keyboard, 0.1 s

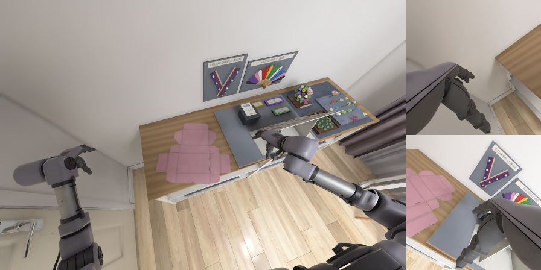R 296 624 285, 0 100 0, -32 0 95, 96, tips 15 -12 123, 26 105 124, 5 106 125, -16 106 122, -40 102 103. L -539 624 210, 0 100 0, 32 0 -95, 96, tips 15 12 123, 26 -105 124, 5 -106 125, -16 -106 122, -40 -102 103. Base. Camera 1651, 0 87 49, 100 0 0

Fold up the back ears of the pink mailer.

L> middle 0 2 0
